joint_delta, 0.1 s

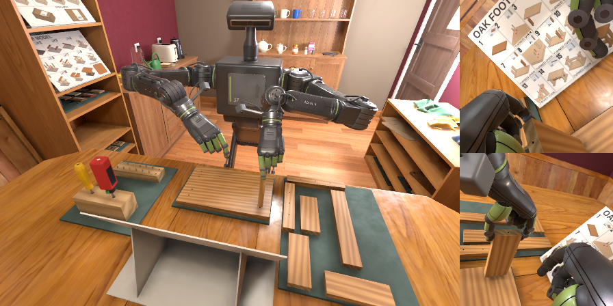R joints 101 39 -93 98 110 -47 7, 481 -18 1007, -17 26 -95, 60 80 11, 46, tips 13 5 122, 15 89 123, 6 44 74, -10 40 66, -21 39 59. L joints 85 40 -75 116 55 -96 70, 487 137 963, -2 8 -100, -100 -2 1, 36, tips 15 -13 125, 15 -82 125, 6 -45 63, -10 -43 56, -22 -42 51. Torso joints 359. Base. Camera 1055 164 1397, -81 -20 -56, -24 97 0

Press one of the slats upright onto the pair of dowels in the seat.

R499499500498501500499499t500500500i500500500m500499500r500500500l500500500 L496495494498493499501485t502478497i502520497m500500500r500500500l501500501 B500500500
